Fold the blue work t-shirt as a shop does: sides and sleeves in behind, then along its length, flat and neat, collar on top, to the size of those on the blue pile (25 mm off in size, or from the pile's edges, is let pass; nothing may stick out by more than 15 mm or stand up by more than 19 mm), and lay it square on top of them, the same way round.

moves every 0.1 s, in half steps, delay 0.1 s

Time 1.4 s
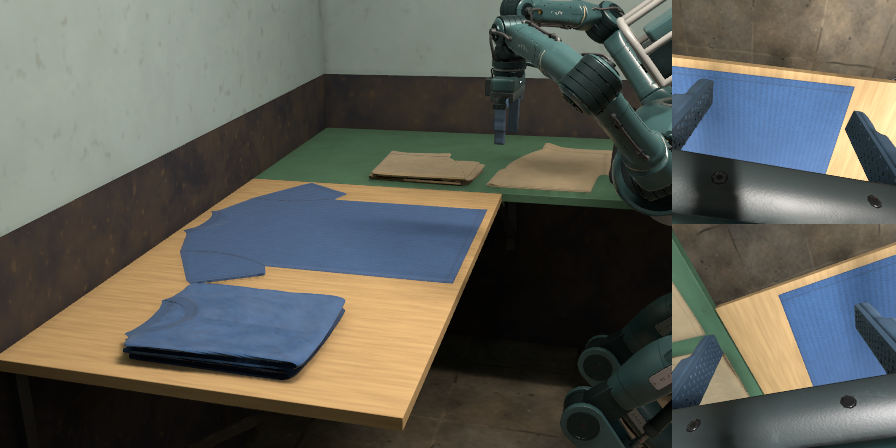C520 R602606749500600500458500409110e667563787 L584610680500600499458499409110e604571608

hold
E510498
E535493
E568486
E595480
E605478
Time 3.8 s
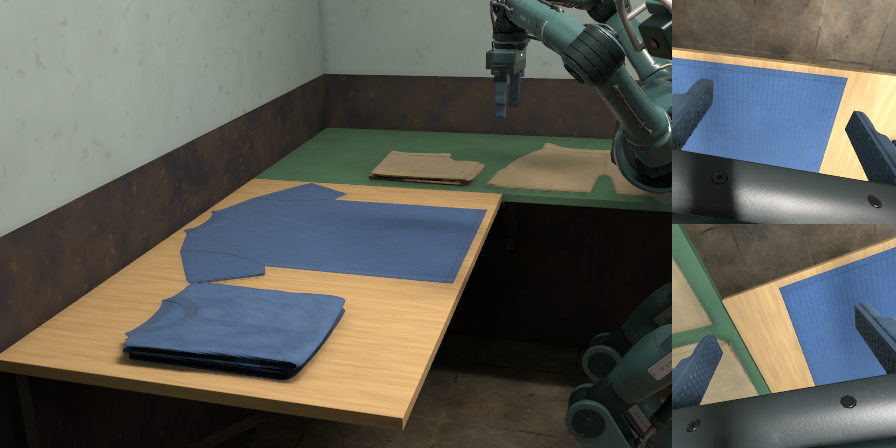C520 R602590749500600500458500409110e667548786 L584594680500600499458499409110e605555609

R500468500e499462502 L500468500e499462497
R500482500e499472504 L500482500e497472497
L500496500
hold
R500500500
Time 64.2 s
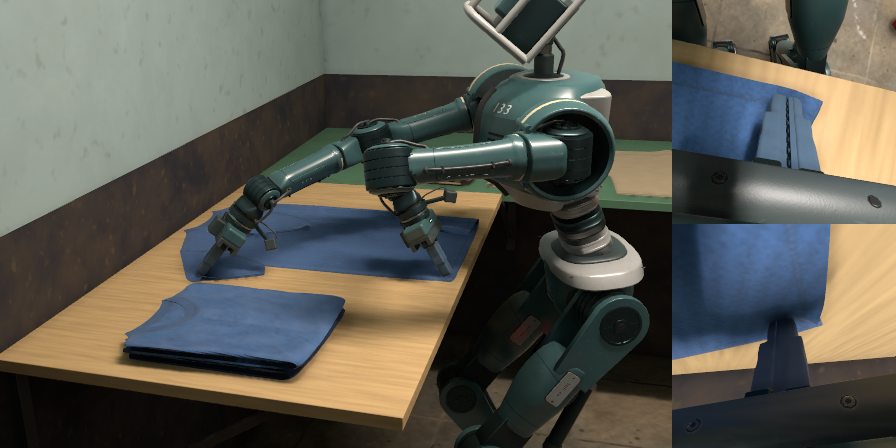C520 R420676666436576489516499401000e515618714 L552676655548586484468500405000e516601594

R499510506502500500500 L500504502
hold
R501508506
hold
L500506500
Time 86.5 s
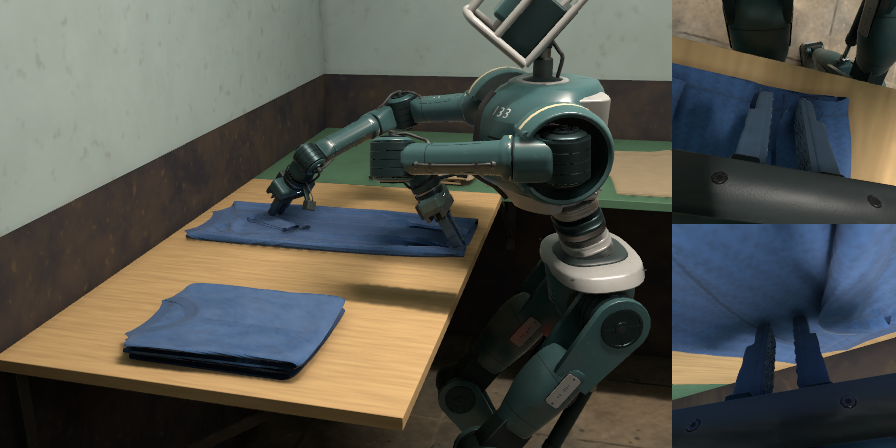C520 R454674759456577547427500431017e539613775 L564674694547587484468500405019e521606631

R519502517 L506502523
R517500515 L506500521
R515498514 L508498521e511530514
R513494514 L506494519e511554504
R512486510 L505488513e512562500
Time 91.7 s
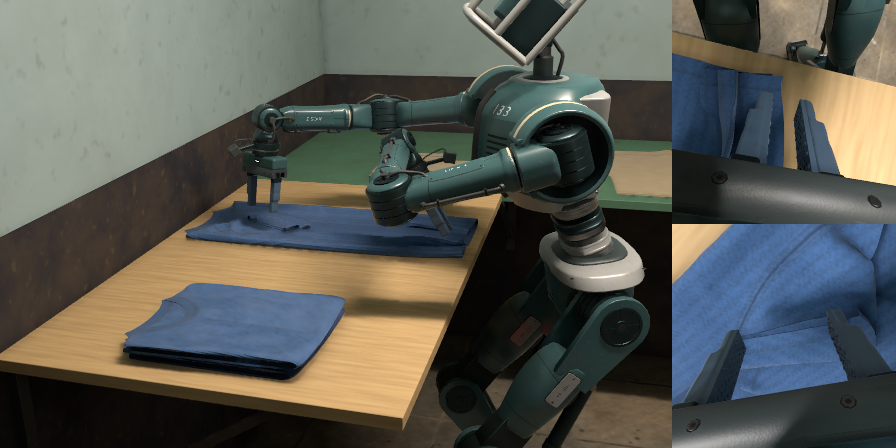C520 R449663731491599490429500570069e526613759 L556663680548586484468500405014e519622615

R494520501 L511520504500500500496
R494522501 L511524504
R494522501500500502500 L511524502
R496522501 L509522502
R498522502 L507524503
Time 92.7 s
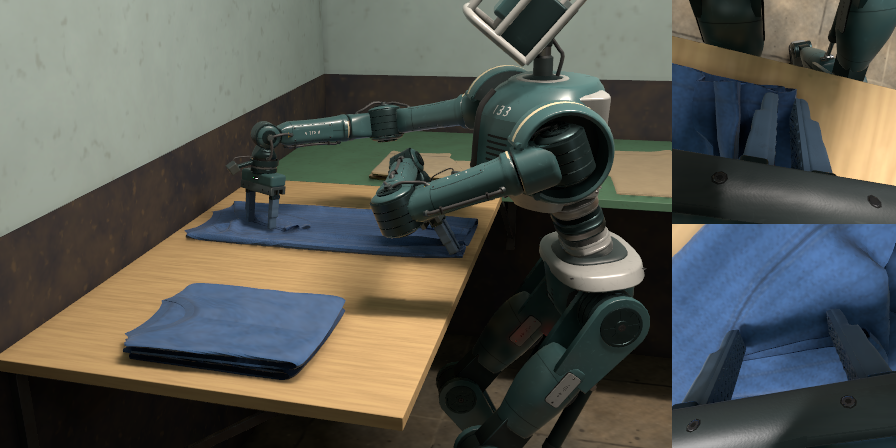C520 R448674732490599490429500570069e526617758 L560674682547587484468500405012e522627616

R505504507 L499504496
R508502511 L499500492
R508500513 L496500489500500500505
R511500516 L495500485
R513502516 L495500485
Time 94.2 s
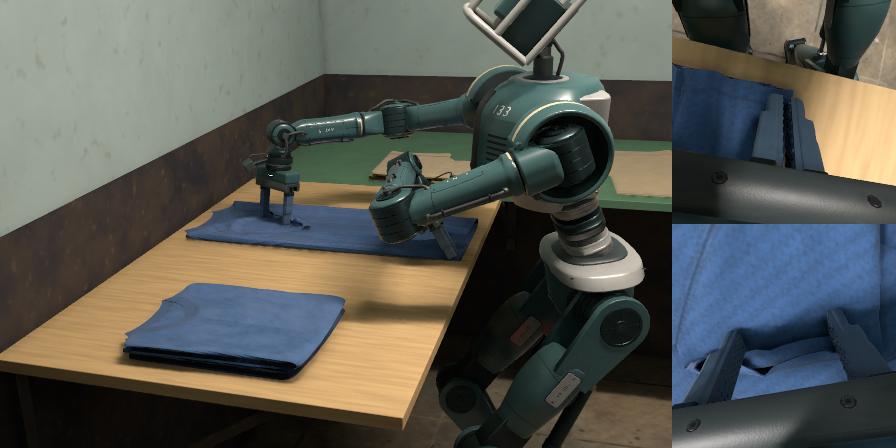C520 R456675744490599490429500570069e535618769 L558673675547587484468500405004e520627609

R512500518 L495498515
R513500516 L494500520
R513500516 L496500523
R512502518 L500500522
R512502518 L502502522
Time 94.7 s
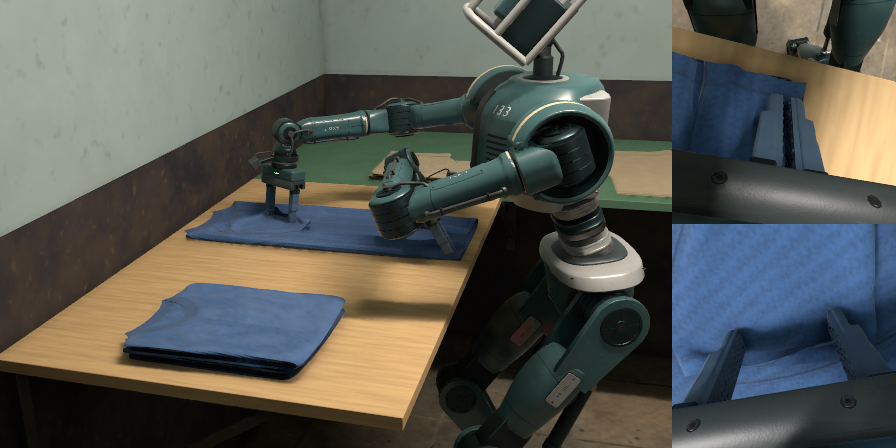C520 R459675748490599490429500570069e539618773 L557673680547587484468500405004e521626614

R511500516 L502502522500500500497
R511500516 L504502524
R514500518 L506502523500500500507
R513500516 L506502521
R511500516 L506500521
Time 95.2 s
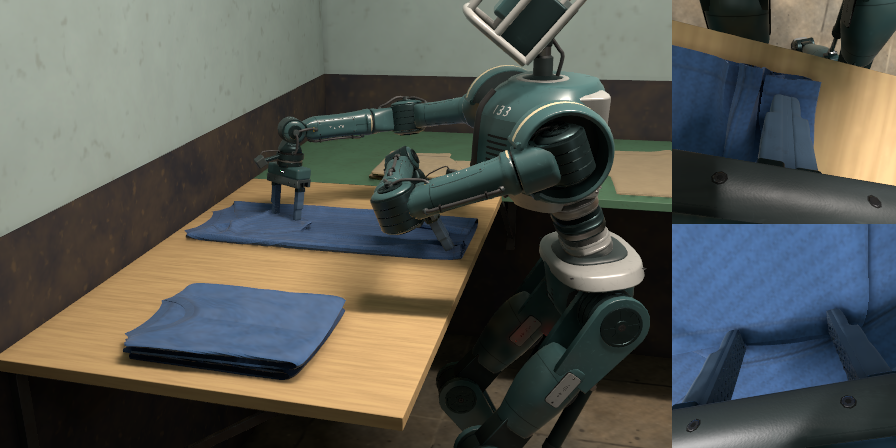C520 R463675753490599490429500570069e542617776 L558673686547587484468500405004e522627620

R511500516 L506500523
R512500518 L508502523
R514500518 L508502521
R513500516 L508500521
R511500516 L506500521
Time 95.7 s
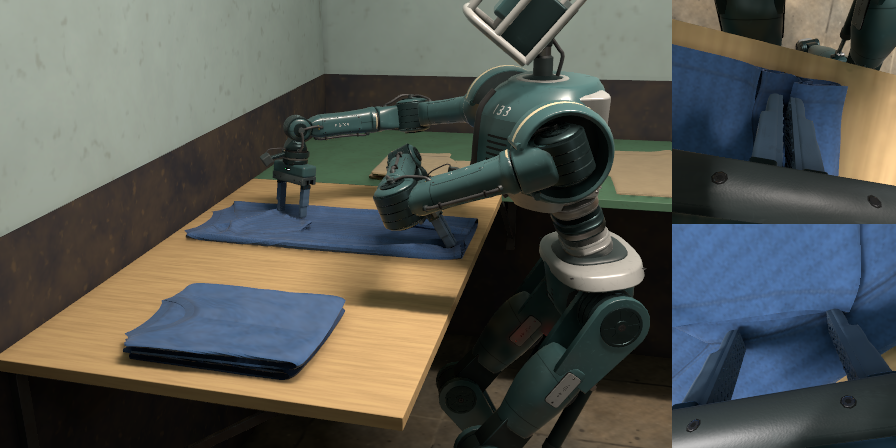C520 R465675757490599490429500570069e545617779 L560673691547587484468500405004e524627625

R512500518 L508500523
R511496516 L508500523
R511490514 L508500521
R510486512 L506498521
R508484511 L506496521
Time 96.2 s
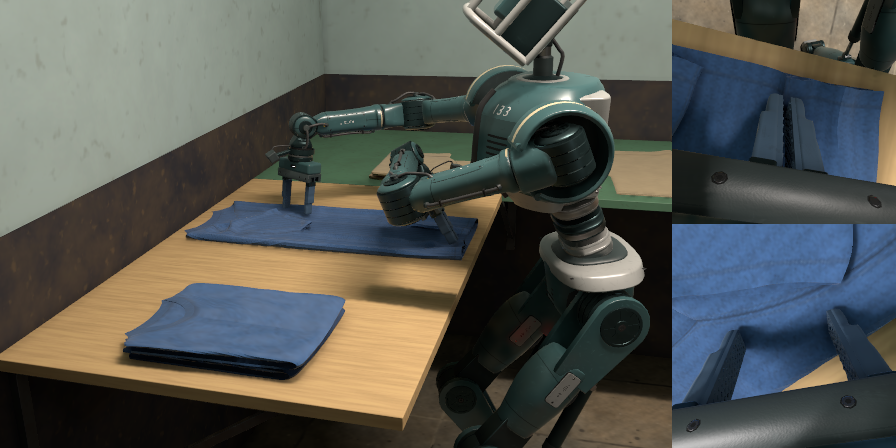C520 R468674761490599490429500570069e549616781 L562673697547587484468500405004e526627631

R505482507 L506490519
R503480504 L505486515
R500480502 L502482510
R500480500 L503478506
R500480500 L501476504e496484503
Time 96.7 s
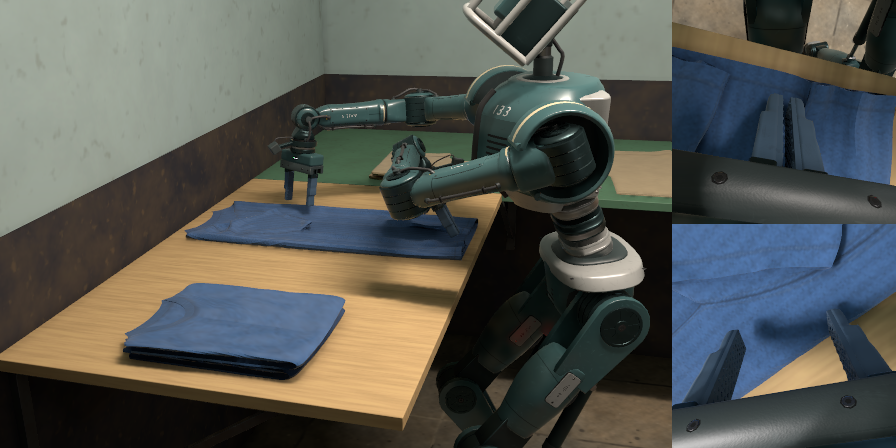C520 R470669763490599490429500570069e550614783 L563670702547587484468500405004e527624636

R500482500 L500478502e496486503
R500486502 L500482502e496488501
R500492500 L502488502
R500496500 L500494500
hold
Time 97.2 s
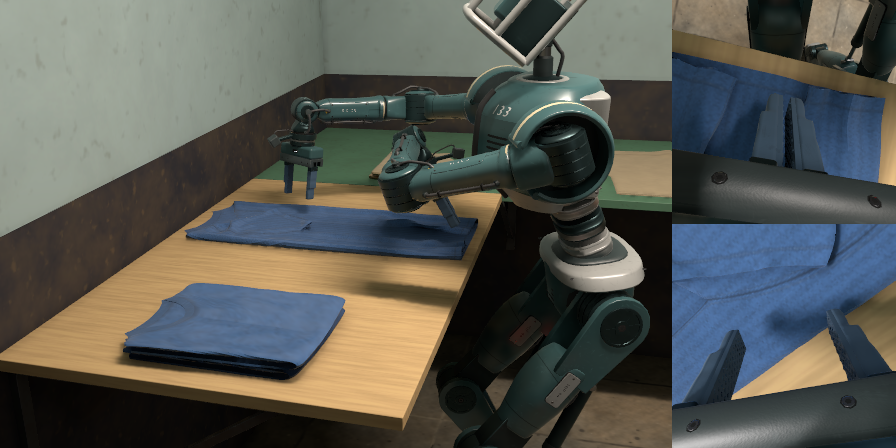C520 R470665763490599490429500570069e550613783 L563665702547587484468500405004e526622636

hold
hold
R500498502 L496488501500500502500
R502494502 L494476501503500504505
R503488504 L490460500503500506500
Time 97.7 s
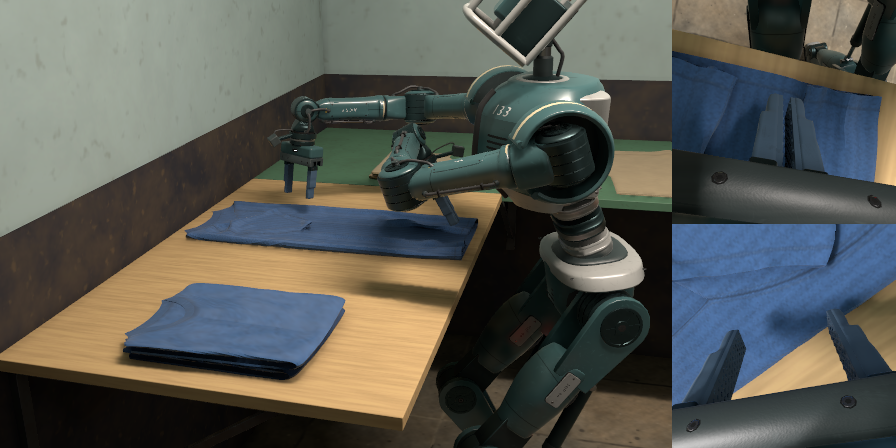C520 R470664764490599490429500570069e550613783 L563662702546587485468500405008e526620636

R503482504 L485450497504500509506e487456496
R503478506 L477436494505498513500e480426490
R503476506 L465432488507500517504e478420482
R505474503 L453444476510508521500e480440469
R504472501 L442462464512516520504e479456453
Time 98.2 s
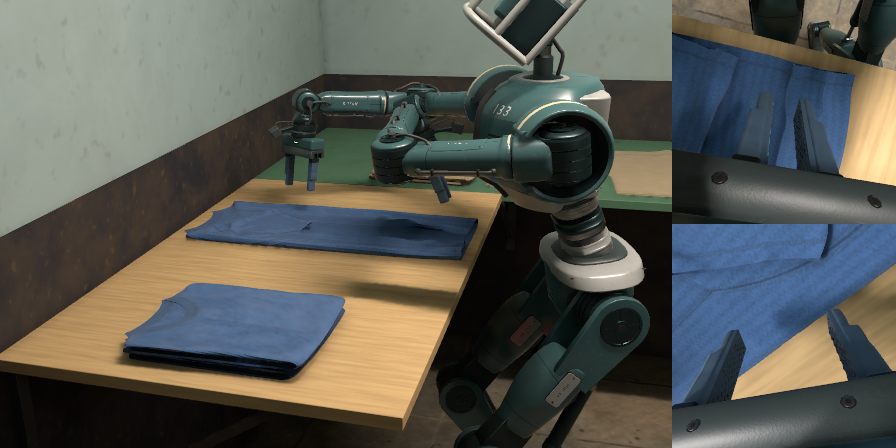C520 R471659765490599490429500570069e551611784 L556648700535593489468501405018e522607634

R504470501 L435476449512518520500e478468437
R505470503500500500497 L432480440510516519503e478480429
R506470501500500500497 L433482433510516519500
R506474499 L434486433509514517503
R506472499 L434488433509514515500
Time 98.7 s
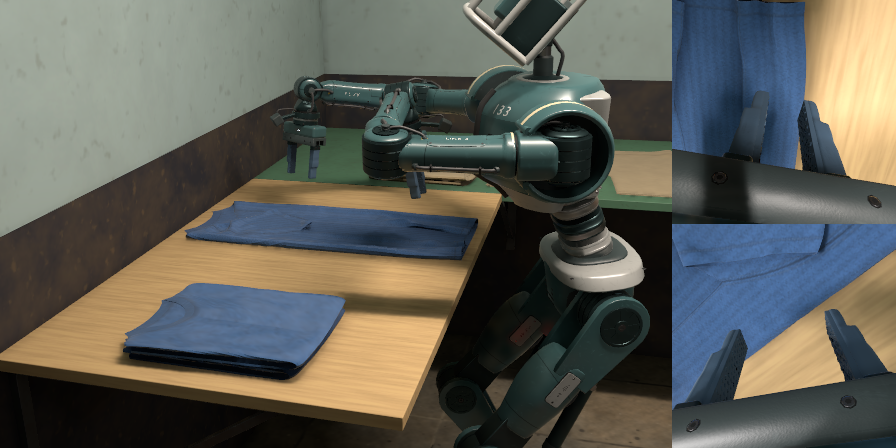C520 R472651765490599490429500570066e551609784 L539642685517598495453504412028e517599617

R508474499502498498500 L434490431507514515503
R507478497502494498500 L434490431507514515500
R507480495502490500500 L434492431509514515503
R507480493502490500500 L434494433509514517500
R507482493504490497500 L433494435510514519504
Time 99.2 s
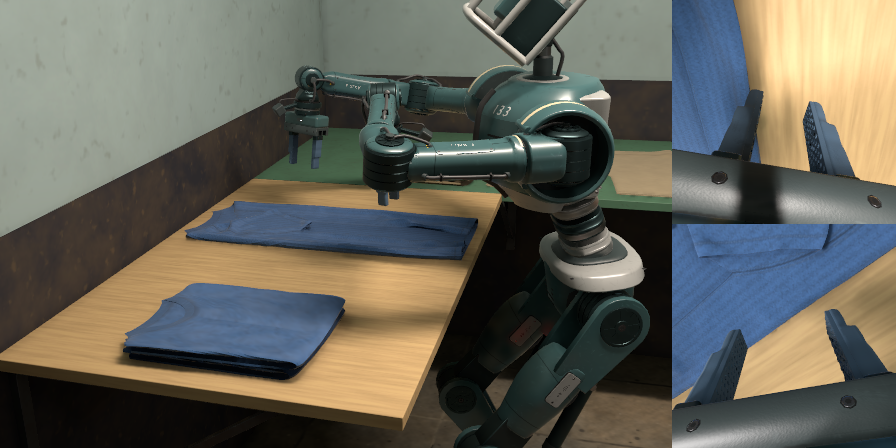C520 R474644764491599491425499566066e552606785 L519640665501600503440503420034e517598589

R506482489504490497500 L431494438510516519500
R508482488502490498500 L430496442510518521503
R510482486502490498500 L438498453502518522500
R507484484504490497500 L446498463492516524500
R507484482504490497500 L450498471488516525500
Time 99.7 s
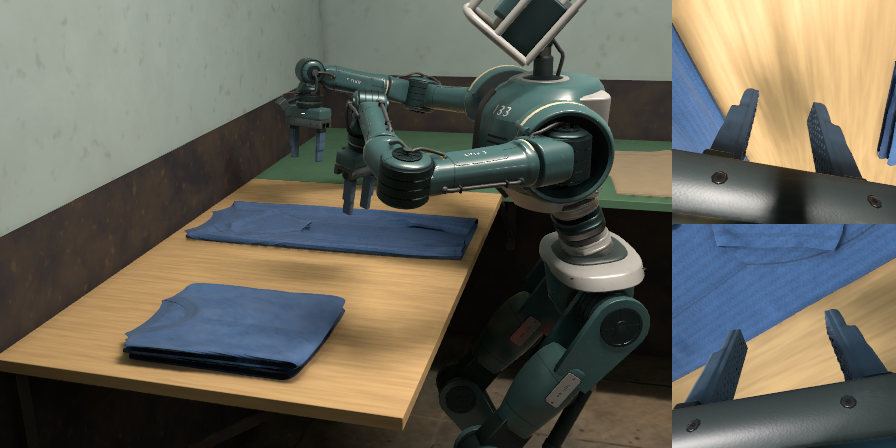C520 R476640761494600493419499559066e550605784 L503639652485598509429496429041e521599574

R508486480502492500497 L450500471486516525503
R508486478502492500500 L452502470484514525500e506480489
R508486478502490498500 L452500472482514526500e504484491
R507486474502490498500 L454500472484514525500e505490493
R507486474504492497500 L454504474484514523504
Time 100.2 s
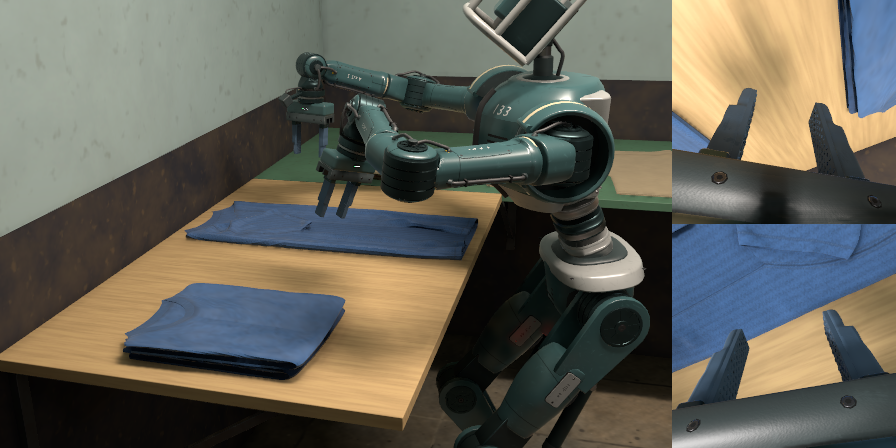C520 R478636755496600495414499551063e548604783 L488639644461592499424467444044e523596570

R507488474504492497500 L455502476484514525500
R507490474502490498500 L457502476484516525500
R507492474502490500500e493488497 L459504479484516525500
R507490474502492500500e495486497 L460506481484514525504
R507492474502494498500e493490495 L460506483484514525500
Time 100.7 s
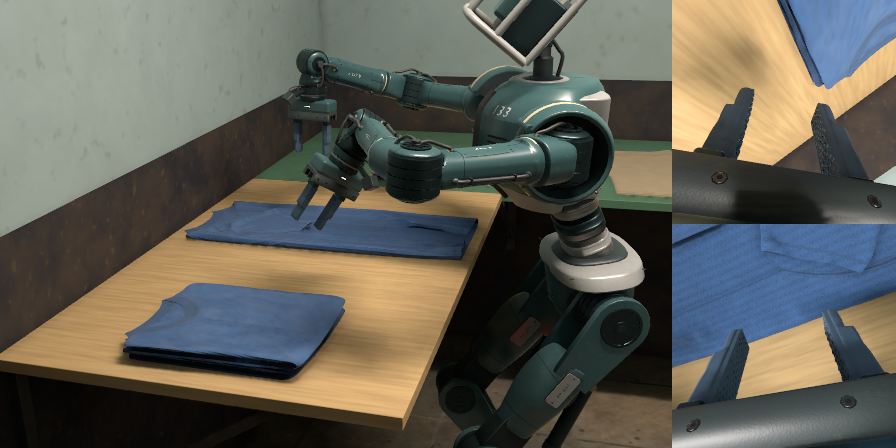C520 R480633748497600497410499544063e546602782 L477640638440580494428443461052e524595567

R507494472502492498500e491492494 L462506483484514525500
R509496472502492498500e493492495 L465510486484516523500
R509494472502492498500e493486495 L466510490484516523504
R507494472502494498500e491488494 L468510492484514525500
R505496473502494500497e491494494 L470512493486514525500
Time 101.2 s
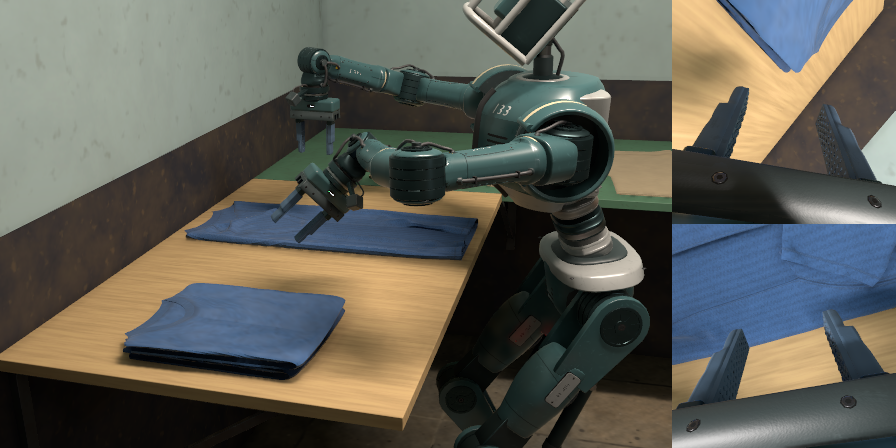C520 R482631740499600499407500538063e544599780 L467642635423563493439423480056e525597565

R505496473502494500500e490490492 L473512495486514523500
R507498474502494498500e493486493 L475512497486514523500
R506498478500494498500 L480512500488512521500
R505498481500494500500 L484510503491510516503
R502498487 L489508504492506512500
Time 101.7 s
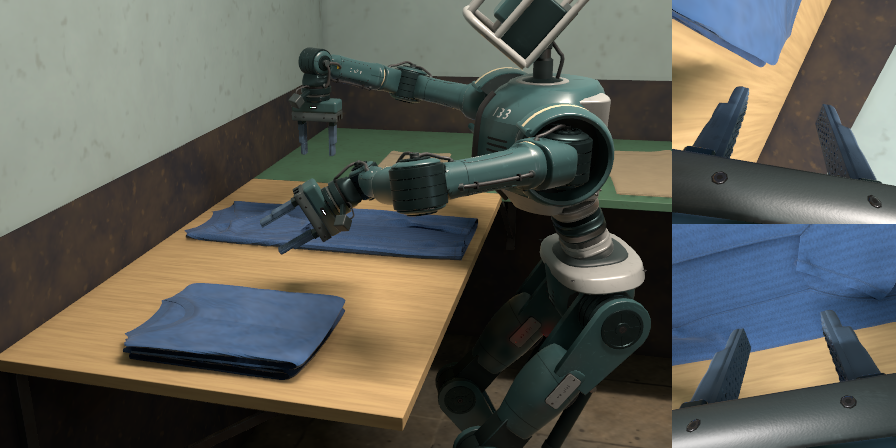C520 R484630734500600500405500532060e542597778 L461645635411546497454411496059e526601565

R502500491 L492506501495504507500
R501500494 L496502501497502505500
hold
hold
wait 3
B498499499
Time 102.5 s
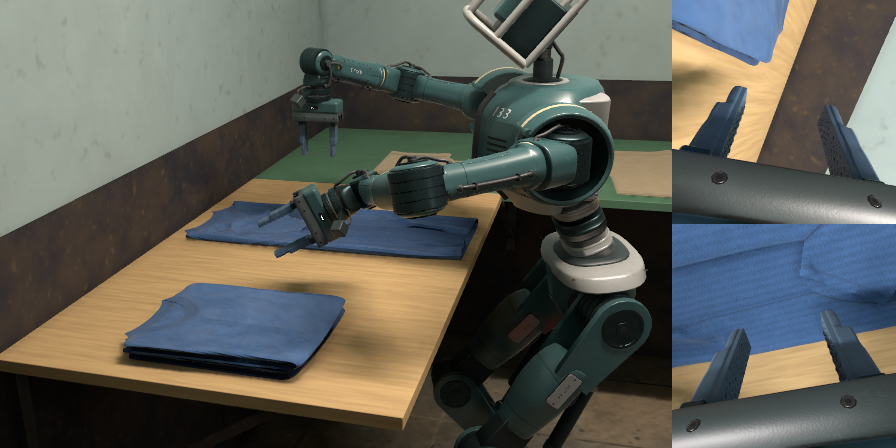C520 R484630732500600500405500532060e541597778 L460646635409542497458409499059e525602565

B491499496
B482498491
B472497486
B462495482
B454495479
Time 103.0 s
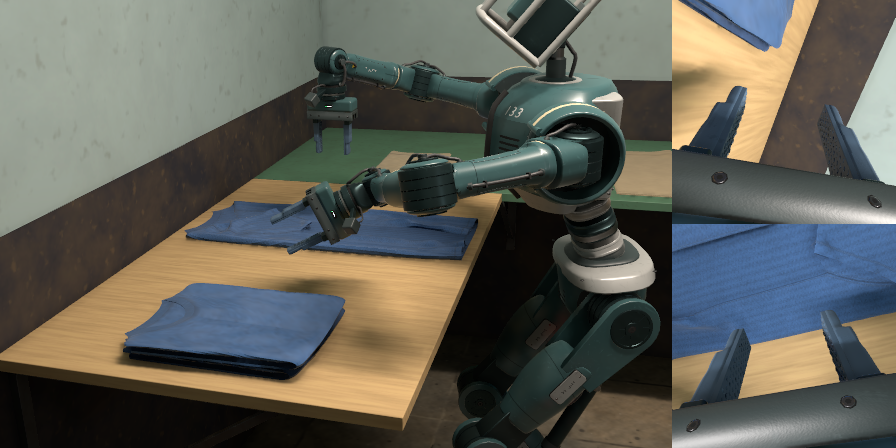C520 R498630739500600500407500536060e557597782 L470646642410543501457410501059e533602570

B447494475
B442494472
B437493470
B434493468
B432493467
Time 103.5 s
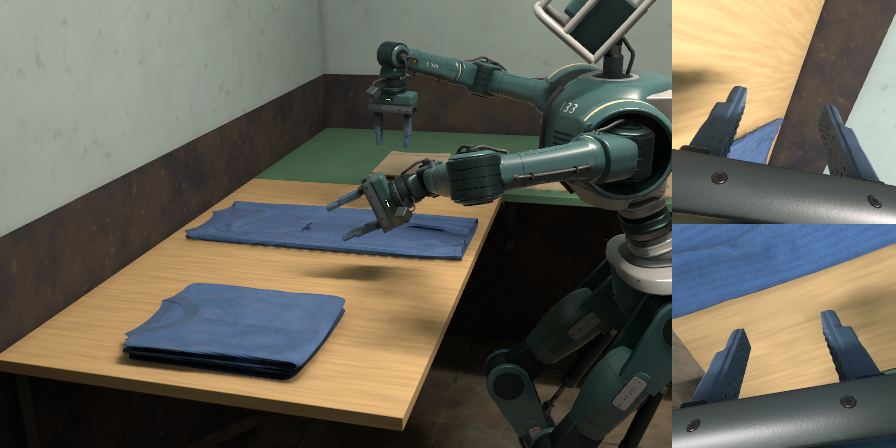C520 R539630753500600500411500545060e602597789 L501646660410542510458409505059e556602582

B431493467
B432493467
B434494468
B438494470
B443494473
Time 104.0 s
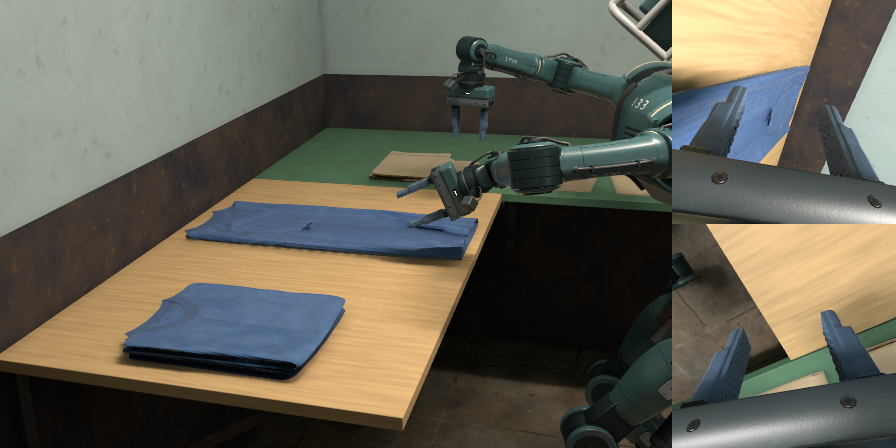C520 R582630763500600500416500555060e644597792 L534646675412542520459409510059e577602590

B449494476
B457495479
B465496483
B474497487
B483498492
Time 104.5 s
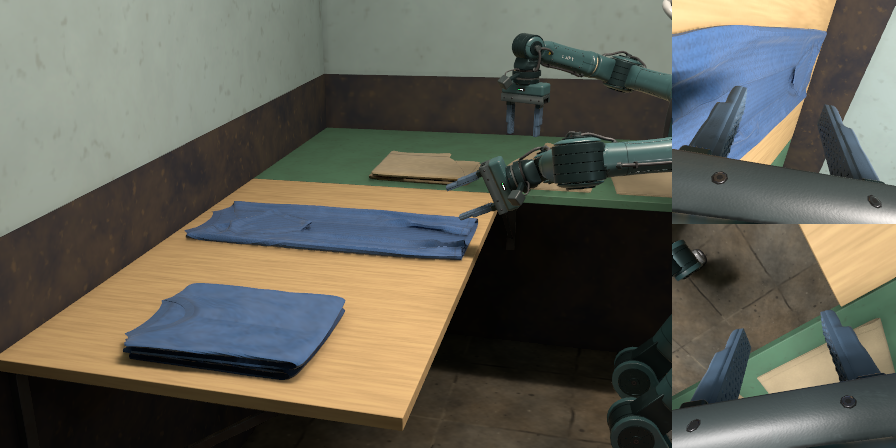C520 R615630767500600500421500561060e682597791 L560646683414542527460409513059e597602595

hold
hold
hold
hold
hold
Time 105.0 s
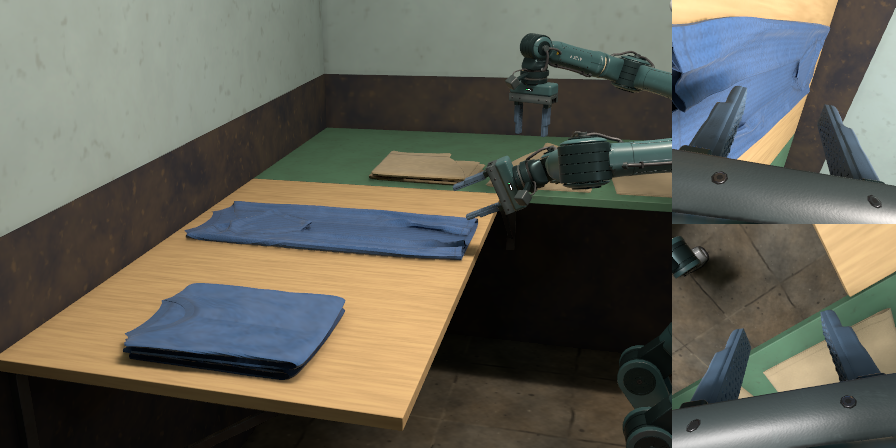C520 R618630767500600500422500562060e687597791 L562646684414542528460409513059e601602596

hold
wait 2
R497502495498500501500
R492504486495498503500
R487504478491498505500
R481506467488498507500e497500499
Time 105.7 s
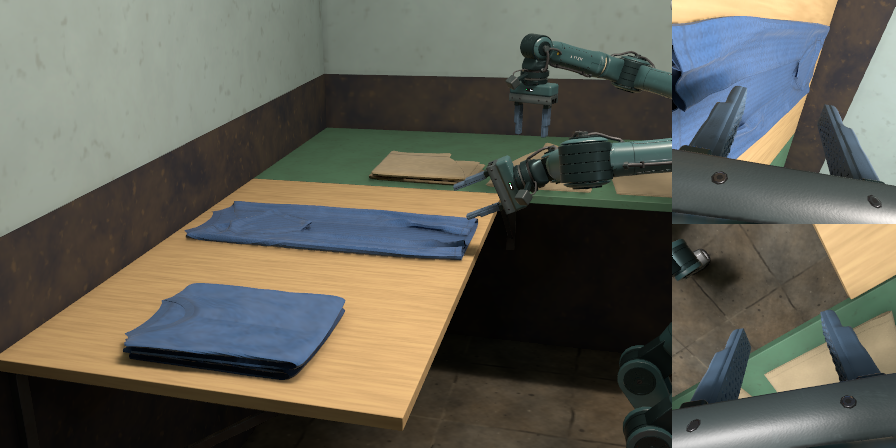C520 R617630766499600498421500562060e687597790 L563646684414542528460409513059e601602596

R476508456484498509500e494494497
R472508444479498512500e494496497
R469506435476498514500e491502496
R465502425471498514500e492506498
R465500416467500515500e488502495
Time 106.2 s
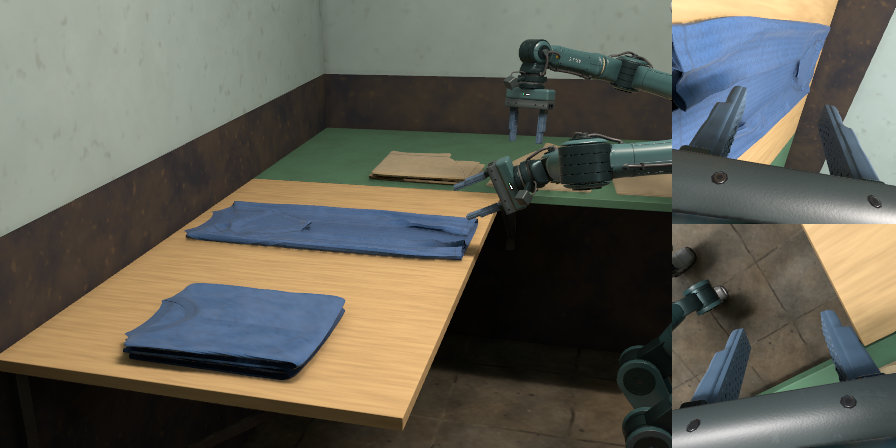C520 R610632751489597480420503560060e684597789 L563646684414543528460409513059e601601596

R464496407462502515500e491500496
R465490400458504515500e491506496
R464480396455506515500e488508495
R466474395452508512500e484506493
R466464395446512511500e487502494
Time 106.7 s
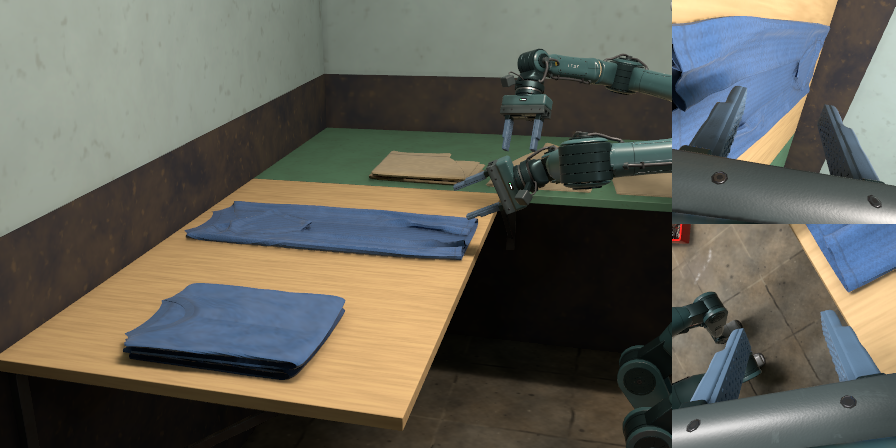C520 R600629725475581447421515560060e681598788 L563646684414542528460409513059e601601596

R465458397444516507500e487504494
R465452405443518506500e481506491
R464448415441522502500e483506491 Le499496498
R462444427439526499500e482504490
R458446441439530494500e482506490
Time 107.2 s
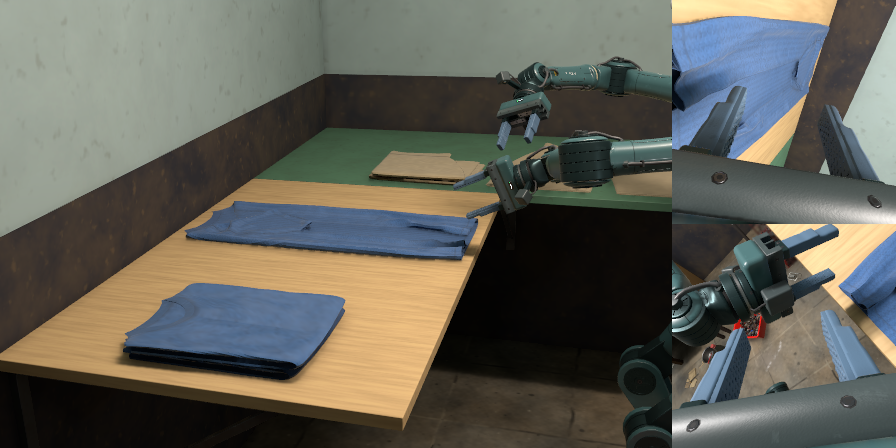C520 R591617699460544420431543558060e676599785 L563646684414542528460409513059e601601596

R455448455441532490500e482506490
R453458472444536487500e482510490
R451468487444540484500e483510491
R451480499445542481500
R452494512450542478500e481506488
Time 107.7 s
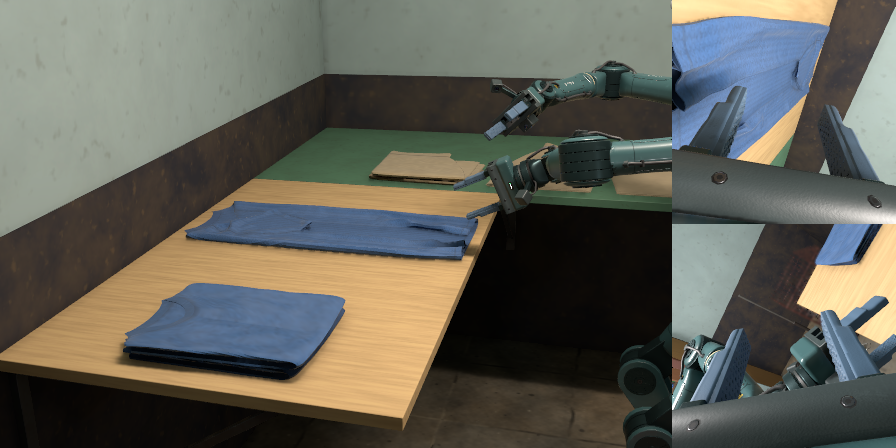C520 R580606691439510422453575547060e672600783 L563646684414542528460409513059e601601596

R451508524454544476500
R455522534460546475500
R463534540463548473500
R472546547468548473500
R480556549472548472500
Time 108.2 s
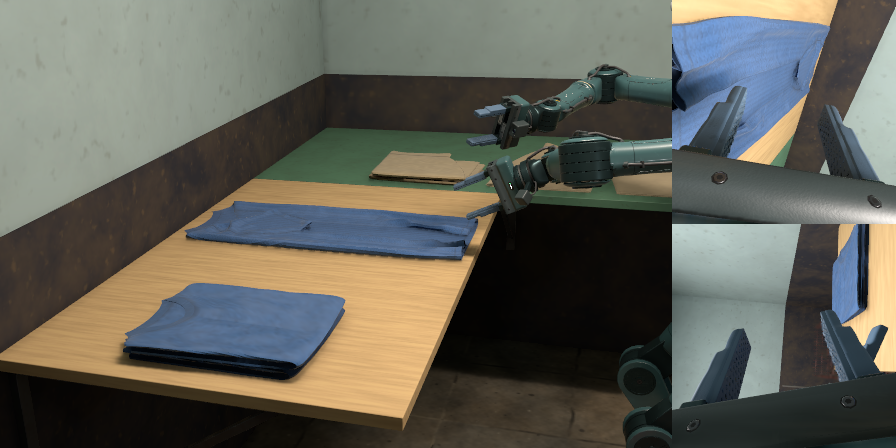C520 R568610697412500452488596523060e667602780 L563646684414543528460409513059e601601596

R488562551478546474500e483504487
R499564549482544473500e487502489
R508564549485542474500e486500488
R515562545489540477500e486502488
R520562542494536478500e490508492
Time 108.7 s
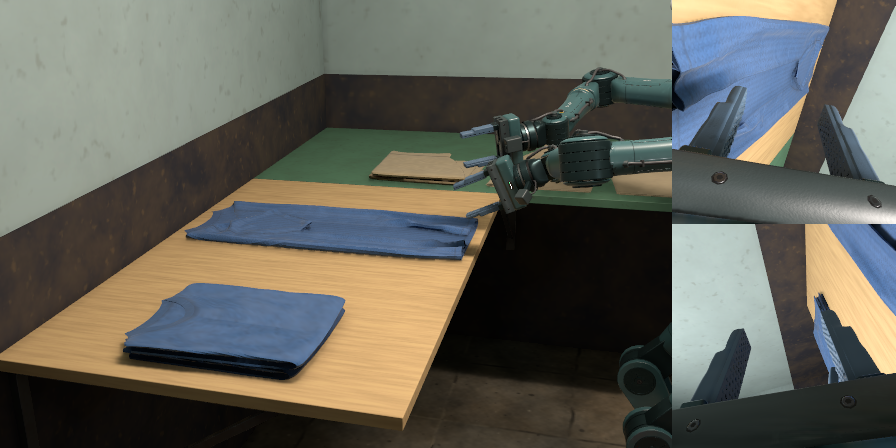C520 R566628712402520493520598500060e663603776 L563646684414542528460409513059e601601596

R523554540497534479500e491506493
R526550536498530480500e491502493
R525544531499526482500e490498492
R525532527499522487500e494500494
R524528521500518488500e494502494
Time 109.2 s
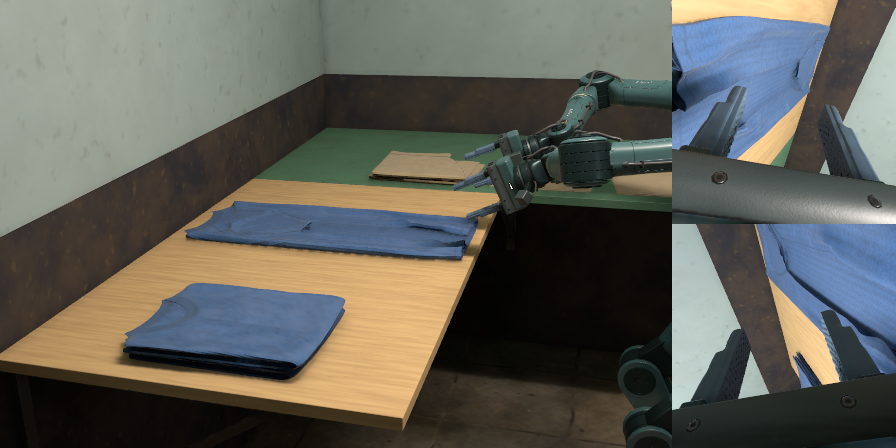C520 R572641720408536517535593490060e661604775 L563646684414542528460409513059e601601596

R519522517502514492500e494502494
R513516514501510495500
R507508508500506496500
R504504502501504497500
hold
